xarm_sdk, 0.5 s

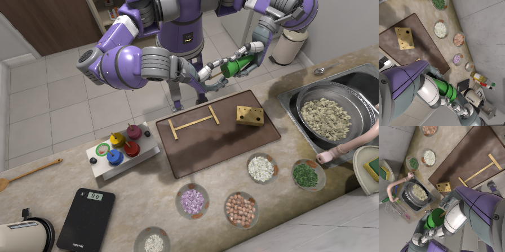R 465 -29 397, -17 99 -1, 17 2 -99, 58, tips 15 10 124, 23 84 125, 6 84 125, -10 40 67. L 459 8 400, 14 -98 -11, -32 -15 94, 32, tips 15 -23 124, 23 -69 125, 6 -70 125, -10 -43 56. Base. Camera 814 -256 855, -42 13 -90, 34 94 -2
right.set_servo_cartesian([464.8, -28.7, 397.0, -90.8, -9.7, 9.9])
right.set_gripper_position(517)
right.move_thumb(15.2, 10.4, 124.5)
right.move_index(23.4, 83.8, 125.5)
right.move_middle(6.2, 83.8, 125.2)
right.move_ring(-10.1, 40.1, 66.5)
left.set_servo_cartesian([459.1, 8.1, 400.1, 97.0, -19.5, 5.9])
left.set_gripper_position(282)
left.move_thumb(15.0, -22.6, 123.8)
left.move_index(23.1, -69.4, 125.1)
left.move_middle(6.1, -69.5, 125.0)
left.move_ring(-9.8, -42.7, 55.7)
base.move(0.0, 0.0, 0.0)

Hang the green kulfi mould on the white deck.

right.set_servo_cartesian([464.6, -24.4, 397.3, -90.0, -9.7, 9.7])
right.set_gripper_position(407)
right.move_thumb(15.3, 16.8, 124.5)
right.move_index(23.4, 76.4, 125.5)
right.move_middle(6.1, 76.5, 125.3)
right.move_ring(-10.1, 40.1, 66.7)
left.set_servo_cartesian([459.1, 8.1, 400.2, 97.0, -19.5, 5.9])
left.set_gripper_position(146)
left.move_thumb(18.4, -62.7, 107.7)
left.move_index(20.5, -47.2, 117.4)
left.move_middle(5.6, -50.0, 116.7)
left.move_ring(-9.8, -41.9, 56.5)
base.move(0.1, -0.3, 0.0)
